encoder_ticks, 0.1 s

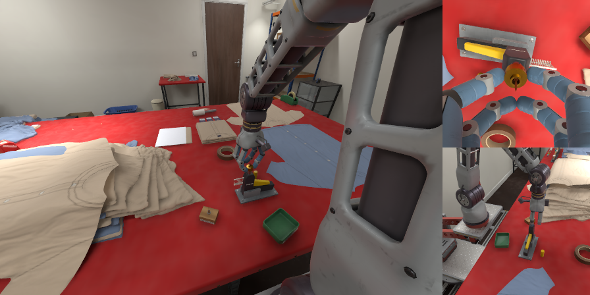R joints 7 9 122 0 48 -108, 719 -55 157, 0 0 -100, -18 98 0, 23, tips 18 -20 146, 18 19 146, -18 7 142, -18 -7 142. Torso joints 336. Base. Camera 321 165 527, 80 -23 -55, -28 -96 0
2133,2156,3439,2046,2598,821,23,18,-20,146,18,19,146,-18,7,142,-18,-7,142,336,0,0,2048

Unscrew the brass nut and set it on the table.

2143,2158,3440,2046,2594,1056,31,18,-25,146,18,24,146,-18,15,143,-18,-15,143,336,0,0,2048
